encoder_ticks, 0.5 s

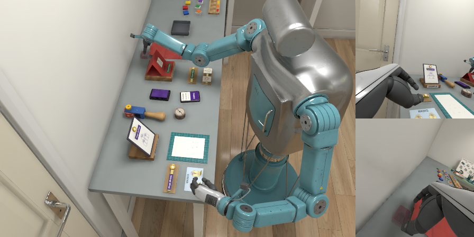R joints 51 26 26 62 -33 -87 80, 511 -666 67, 26 -12 -96, -42 -91 0, 38, tips 15 10 125, 15 84 125, 6 43 74. L joints 12 31 10 105 94 -67 -3, 470 227 124, -3 -84 -54, -93 22 -29, 6, tips 15 -32 125, 16 -62 125, 6 -44 75. Torso joints 282. Base. Camera 632 724 1157, -12 -61 -78, -97 25 -5
2625,2341,2340,2751,1667,1063,2957,38,15,10,125,15,84,125,6,43,74,2185,2406,2164,3242,3122,1288,2014,6,15,-32,125,16,-62,125,6,-44,75,282,0,0,2048

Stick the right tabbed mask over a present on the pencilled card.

2644,2346,2331,2619,1656,1158,3023,39,15,10,124,15,84,125,6,43,74,2185,2406,2164,3241,3122,1288,2014,6,15,-32,125,16,-62,125,6,-44,75,282,0,0,2048
